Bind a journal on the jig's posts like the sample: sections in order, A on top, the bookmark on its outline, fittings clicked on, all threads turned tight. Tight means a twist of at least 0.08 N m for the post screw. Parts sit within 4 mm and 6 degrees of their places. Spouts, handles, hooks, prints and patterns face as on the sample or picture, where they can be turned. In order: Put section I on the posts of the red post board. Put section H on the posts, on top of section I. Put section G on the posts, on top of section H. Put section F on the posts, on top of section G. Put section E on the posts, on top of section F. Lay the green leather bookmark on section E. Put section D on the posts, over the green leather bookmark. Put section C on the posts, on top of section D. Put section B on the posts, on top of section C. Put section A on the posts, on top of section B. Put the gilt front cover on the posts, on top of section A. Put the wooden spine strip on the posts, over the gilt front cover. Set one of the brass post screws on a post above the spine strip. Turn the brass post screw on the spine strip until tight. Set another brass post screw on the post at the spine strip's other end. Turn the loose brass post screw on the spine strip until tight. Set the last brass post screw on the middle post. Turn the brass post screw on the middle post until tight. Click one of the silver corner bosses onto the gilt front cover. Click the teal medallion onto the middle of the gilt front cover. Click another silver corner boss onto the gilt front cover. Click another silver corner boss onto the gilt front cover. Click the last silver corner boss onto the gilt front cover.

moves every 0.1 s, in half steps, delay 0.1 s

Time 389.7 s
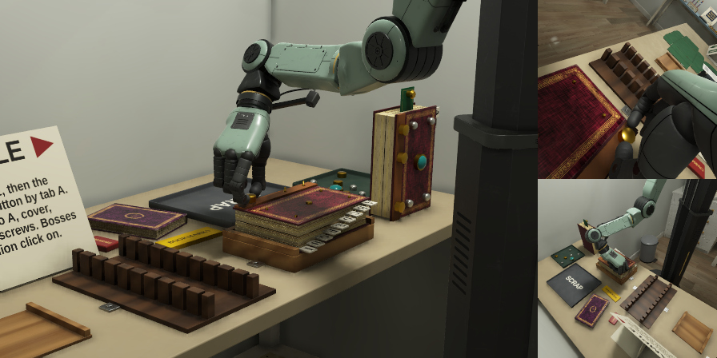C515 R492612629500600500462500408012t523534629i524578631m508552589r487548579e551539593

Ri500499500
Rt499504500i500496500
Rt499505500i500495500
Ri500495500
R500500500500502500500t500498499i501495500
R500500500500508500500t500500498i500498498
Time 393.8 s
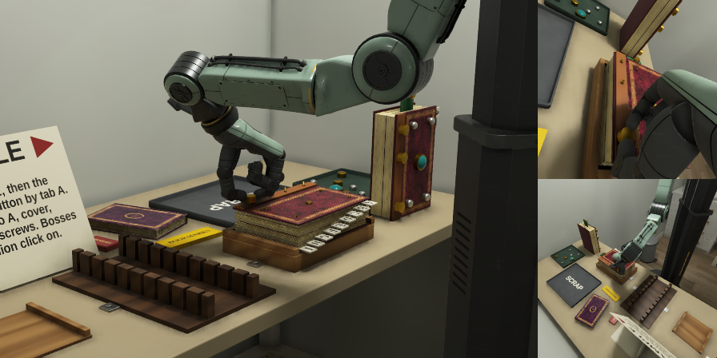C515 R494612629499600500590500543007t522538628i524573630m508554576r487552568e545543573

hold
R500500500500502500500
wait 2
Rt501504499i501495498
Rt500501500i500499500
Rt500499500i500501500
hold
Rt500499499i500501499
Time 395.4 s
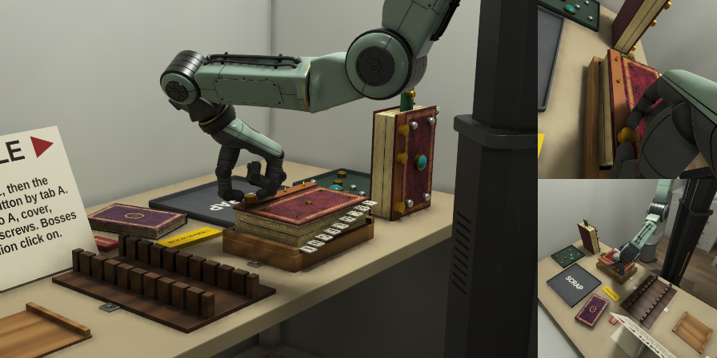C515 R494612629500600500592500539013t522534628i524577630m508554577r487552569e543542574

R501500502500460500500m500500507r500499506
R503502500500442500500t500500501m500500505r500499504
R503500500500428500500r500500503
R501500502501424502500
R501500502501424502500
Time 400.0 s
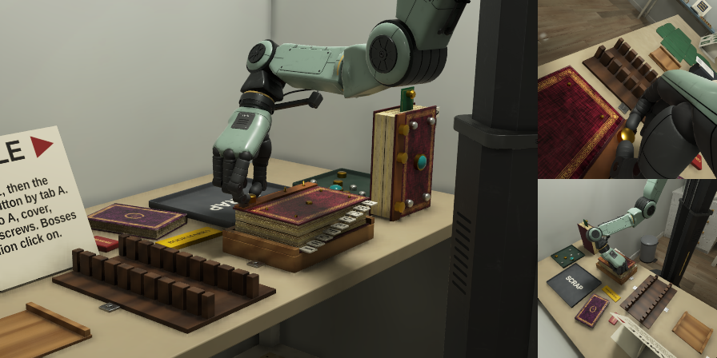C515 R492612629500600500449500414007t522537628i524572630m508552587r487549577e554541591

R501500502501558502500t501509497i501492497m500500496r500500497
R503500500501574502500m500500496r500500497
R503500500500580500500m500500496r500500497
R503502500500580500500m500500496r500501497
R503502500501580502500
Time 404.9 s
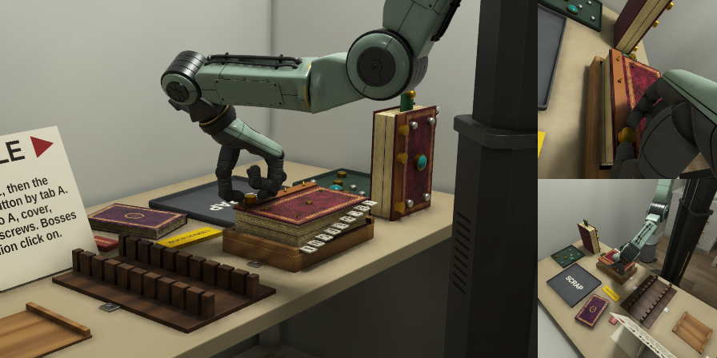C515 R493612629500600500590500543013t522534629i523578631m508553586r487549576e545543573

R503500500500446500500
R501500502500430500500
R501500502501424502500
R503500503501424502500
R501500502501424502500
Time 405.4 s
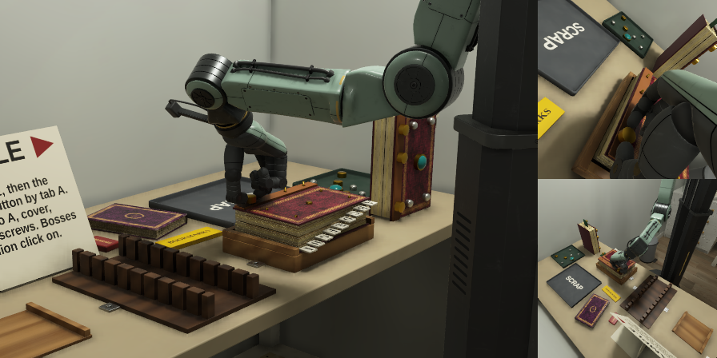C515 R494612629500600499557500582012t522534629i523579631m508552589r487549580e558548566

R501500502501424502500
R500500503501426502500
R500500503501430502500
R500500503500436503500
R500500503500442503500
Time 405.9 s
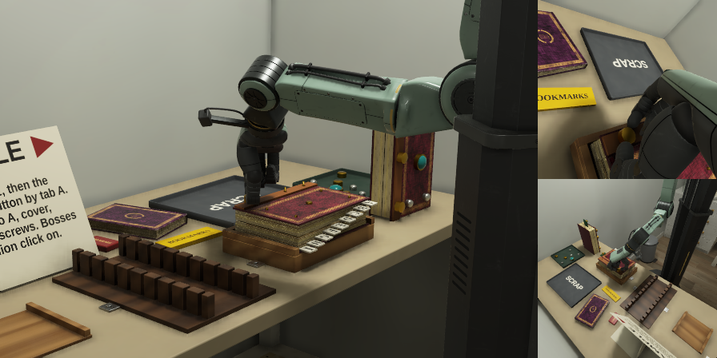C515 R494612630501600500489500599012t522534629i523579631m508552589r487549580e576551558

R498500501501444502500
R498500501501448502500
R501500502500452503500
R500500503498452501500
R498500501500452500500
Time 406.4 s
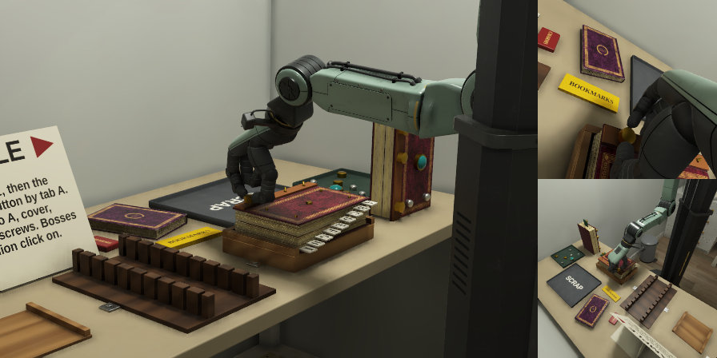C515 R494612630500600500441500581012t522534629i523579631m508552589r487549580e582551555

R498500501500452500500
R498500501500452500500
R498500501500450500500
R500502500498448501500
R498500501498446501500
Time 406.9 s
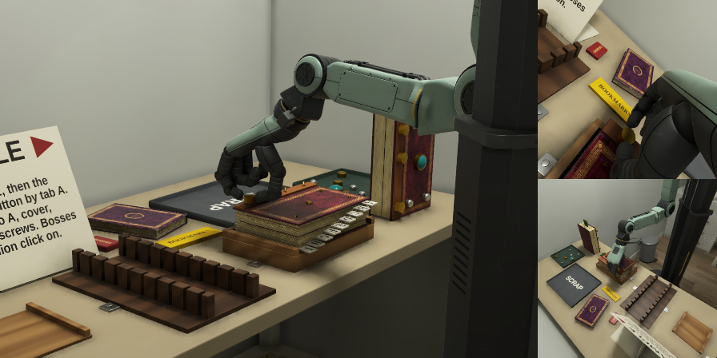C515 R493612630501600500409500541012t522534629i523579631m508552589r487549580e579551558

R497500500500442500500
R497500500500436500500
R497500500499432498500
R498500501499428498500
R499500498499424498500
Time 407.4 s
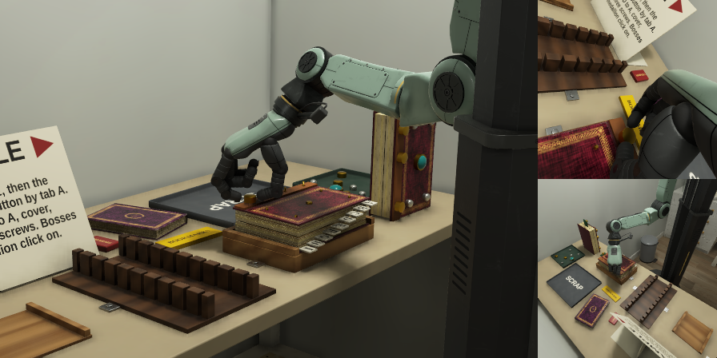C515 R492612630500600501401500489012t522534629i523579631m508552589r487549580e572550568

R499500498499422498500
R499500498499422498500
R499500498499424498500
R500500497499434498500
R500500497500446497500
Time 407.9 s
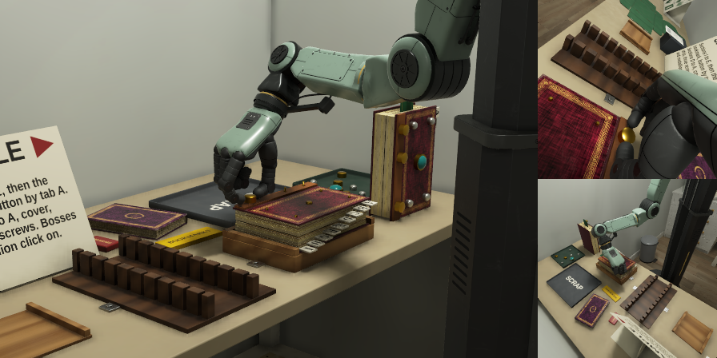C515 R492612630499600500438500422012t522534629i523579631m508552589r487549580e556543589

R500500497500462497500
R500498500500474500500
R500498500500486500500
hold
hold
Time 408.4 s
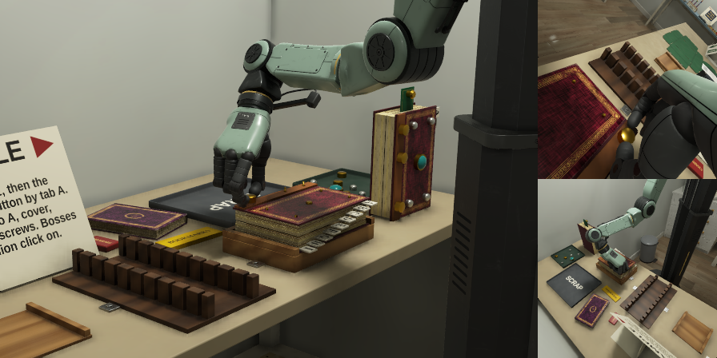C515 R492612629499600500462500408012t522534629i523579631m508552589r487549580e552540593

Ri500499499
Rt500504500i500495500
R500502500t500505500
R500502500500504500500i500495500
R500500500500510500500t501498500i501495500
R500500500500518500500t501500499i501497499
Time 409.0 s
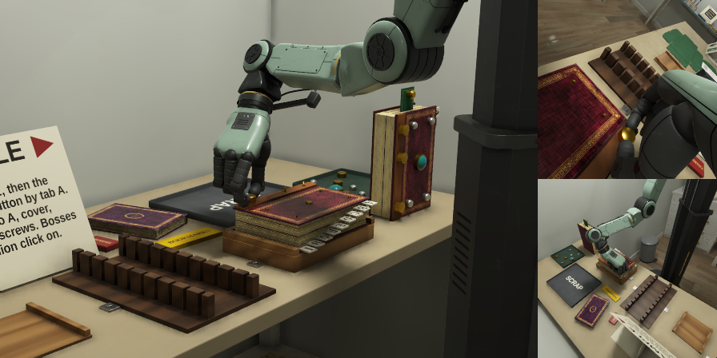C515 R492612629500600500459500409008t522537629i524574631m508552589r487549580e552540593

R500500500500530500500t501504498i501495497m500500497r500500497
R501500502500542500500t500509496i501493495m500500496r500500496
R503500503500560500500t501508497
R503500503500574500500t501509497i501492497m500500496r500500497
R501500502501580502500m500500496r500500497
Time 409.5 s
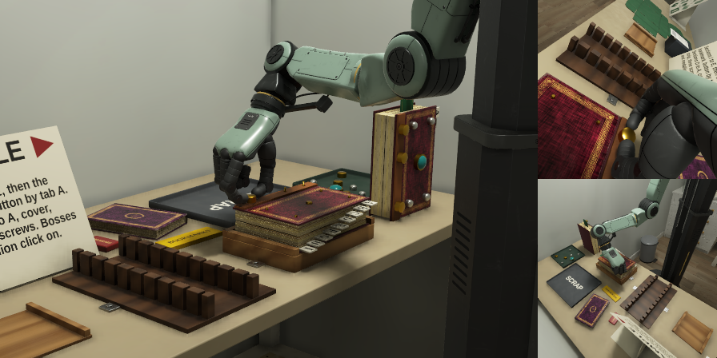C515 R492612630501600500426501433006t522537628i524573630m508552586r487549576e559544586

R503500500501582502500m500500496r500500497
R503500500501580502500m500500496r500500497
R503502500501576502500m500500496r500501497
R503502500501570502500
R503500500501564502500m500501497r500501497
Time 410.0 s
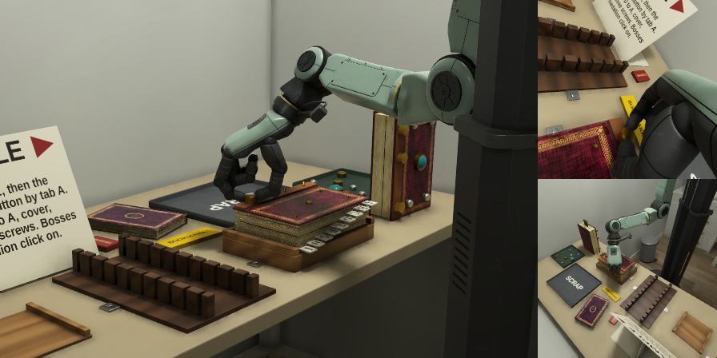C515 R493612630500600499400500501006t522537628i524572631m508553579r487549571e572550567

R503500500500560500500
R502502499502556499500
R502502499503552500500m500501499r500501498
R503500497503550500500
R502500499502548499500
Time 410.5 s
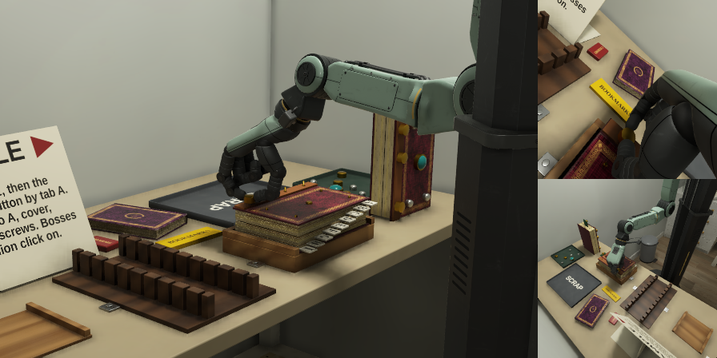C515 R493612630500600500415500553007t522538628i524572631m508554576r487551568e580551557

R502502499500548500500
R502502499500548500500
R502502499502548499500
R502502499502550499500
R502500499500550500500
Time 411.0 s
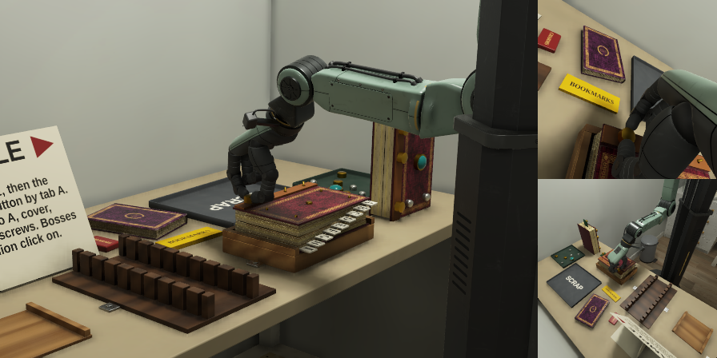C515 R494612630500600500448500585007t522538628i524573631m508554576r487551567e582551555

R502502499500552500500
R500502497500558500500
R500500497500562500500
R500502497499568498500
R500502497499574498500
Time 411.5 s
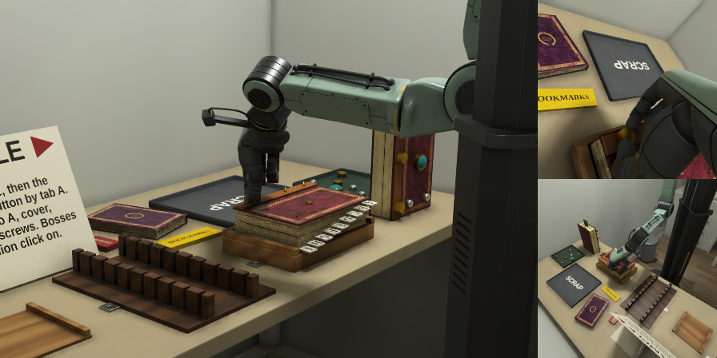C515 R494612630499600500508500600007t522538628i524572631m508554576r487551567e573551560

R500502497499578498500
R499502496499580498500
R499502496499580498500
R497500497499580498500
R496500498499570498500
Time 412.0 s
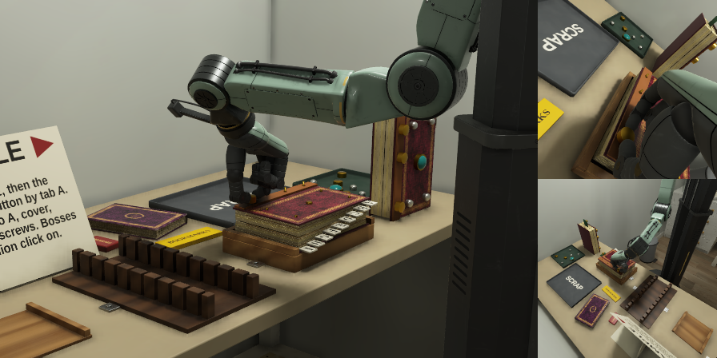C515 R494612629499600500569500573006t520538628i524572631m508554576r487551567e557548567

R496500501499556498500
R495500504499540498500
R495500504497526500500
R497500503498514501500t505507498r500501500
R497502503
